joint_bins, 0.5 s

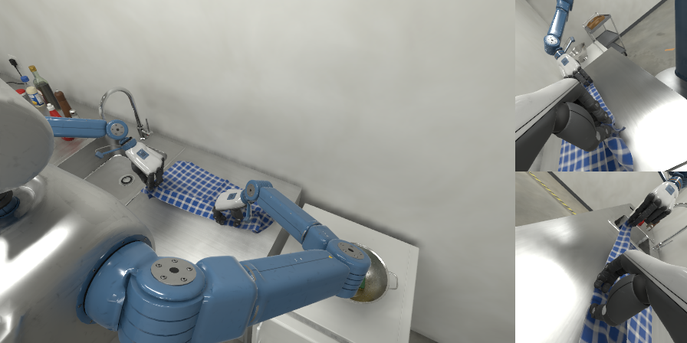R joints 54 36 -85 94 88 -47 -52, 593 -33 82, 2 1 -100, -14 99 1, 36, tips 21 36 177, 34 94 178, 9 94 177, -14 57 94, -31 55 84. L joints 55 70 -81 108 107 -51 -68, 545 323 179, 0 -1 -100, 0 100 -1, 0, tips 23 -50 175, 34 -66 177, 8 -63 174, -14 -61 79, -31 -60 72. Torso joints 636. Camera -10 -437 1149, 63 29 -72, 45 -89 3

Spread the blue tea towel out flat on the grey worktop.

128 126 128 128 126 128 131 50 129 125 128 128 121 128 128 122 128 128 128 128 128 128 128 128 128 128 128 128 128 128 0 128 128 128 128 128 128 128 128 128 128 128 128 128 128 128 128
